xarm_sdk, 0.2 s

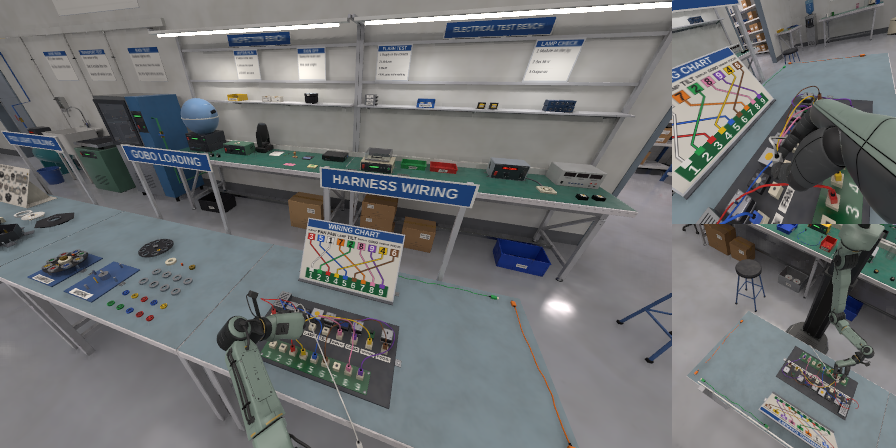R 572 376 939, 70 26 -66, 28 -96 -8, 2, tips 20 41 148, 21 70 150, 8 54 75, -13 52 67. Base. Head 22 32. Camera 113 34 1675, 78 32 -53, 38 -93 0
arm.set_servo_cartesian([572.0, 375.8, 939.2, -173.5, -48.1, 11.5])
arm.set_gripper_position(16)
arm.move_thumb(19.5, 40.6, 148.3)
arm.move_index(21.4, 69.6, 150.4)
arm.move_middle(8.2, 54.0, 75.2)
arm.move_ring(-13.3, 51.6, 67.2)
base.move(0.0, 0.0, 0.0)
head.move(22.2, 32.2)

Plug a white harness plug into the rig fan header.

arm.set_servo_cartesian([598.9, 381.6, 910.1, -176.0, -44.3, 10.8])
arm.set_gripper_position(0)
arm.move_thumb(22.2, 59.2, 142.6)
arm.move_index(24.5, 51.6, 143.6)
arm.move_middle(8.2, 54.0, 75.1)
arm.move_ring(-13.3, 50.8, 67.8)
head.move(22.1, 32.2)
